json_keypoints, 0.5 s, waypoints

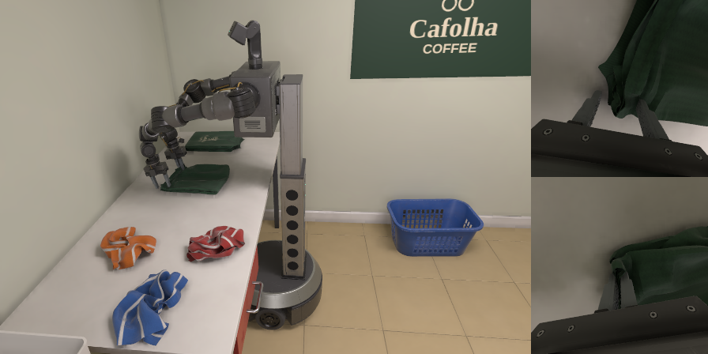R 528 -101 830, -20 0 -98, -98 0 20, 6. L 558 101 827, -20 0 -98, -98 1 20, 59. Base. Camera -257 1680 1723, 15 -88 -46, -99 -15 -4
{"right": {"points": [552.1, -100.1, 947.2, 540.9, -100.6, 827.0, 515.2, -100.7, 832.2]}, "left": {"points": [581.9, 101.1, 944.1, 519.0, 101.0, 834.5, 596.3, 100.5, 818.6]}, "base": [0.0, 0.0, 0.000]}

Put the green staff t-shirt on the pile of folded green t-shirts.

{"right": {"points": [552.0, -100.5, 946.9, 541.4, -100.9, 826.5, 514.4, -101.0, 832.1]}, "left": {"points": [581.9, 101.4, 932.5, 518.7, 101.2, 823.1, 596.0, 100.7, 806.9]}}
